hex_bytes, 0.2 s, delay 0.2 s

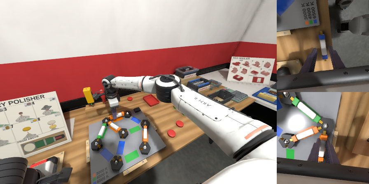R -163 487 425, -5 100 -3, -43 0 90, 19. L -263 498 48, 0 100 0, 44 0 -90, 41. Base. Head -26 34. Camera 545, 0 56 83, 100 0 0

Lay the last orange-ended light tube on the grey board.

7F88058267F47D87FDEE6800800800800800800AE6800800800800800
